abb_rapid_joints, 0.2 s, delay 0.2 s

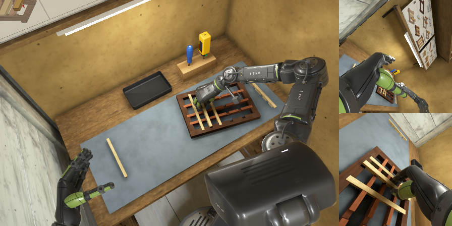R joints 69 85 -101 93 -49 32 98, 408 -430 47, 15 -5 -99, 57 82 5, 7, tips 16 36 124, 23 58 125, 6 58 125, -10 43 56, -22 42 51. L joints 37 14 15 128 86 -87 85, 387 107 479, -20 -98 8, -97 21 10, 96, tips 15 12 123, 21 -106 124, 4 -106 125, -13 -107 122, -28 -104 102. Torso joints 455. Base. Camera 95 140 1078, 35 -37 -86, -80 -60 -6
T_ROB_R: MoveAbsJ [69.2,85.3,-101.1,93.2,-48.9,31.6,98.0], vmax, fine, tool0;
T_ROB_R: g_MoveTo 7.1;
T_ROB_R: Set_thumb [15.7,35.8,123.8];
T_ROB_R: Set_index [23.0,58.3,124.8];
T_ROB_R: Set_middle [5.8,57.6,124.9];
T_ROB_R: Set_ring [-9.9,43.2,56.1];
T_ROB_R: Set_little [-21.8,41.7,50.8];
T_ROB_L: MoveAbsJ [36.7,13.7,14.7,128.4,85.6,-86.5,84.7], vmax, fine, tool0;
T_ROB_L: g_MoveTo 96.0;
T_ROB_L: Set_thumb [15.0,12.0,123.1];
T_ROB_L: Set_index [21.1,-105.7,124.2];
T_ROB_L: Set_middle [4.0,-106.2,125.3];
T_ROB_L: Set_ring [-12.6,-106.9,121.5];
T_ROB_L: Set_little [-28.1,-104.4,102.2];
Set_torso [454.7];
Set_base [0.0,0.0,0.0];

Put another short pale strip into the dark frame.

T_ROB_R: MoveAbsJ [68.9,85.2,-101.2,93.3,-48.7,30.9,97.4], vmax, fine, tool0;
T_ROB_R: g_MoveTo 0.0;
T_ROB_R: Set_thumb [15.7,49.8,118.8];
T_ROB_R: Set_index [22.1,50.7,122.1];
T_ROB_R: Set_middle [6.0,50.6,121.5];
T_ROB_R: Set_ring [-10.1,43.1,55.9];
T_ROB_R: Set_little [-21.5,41.7,50.8];
Set_base [-0.1,0.0,0.0];
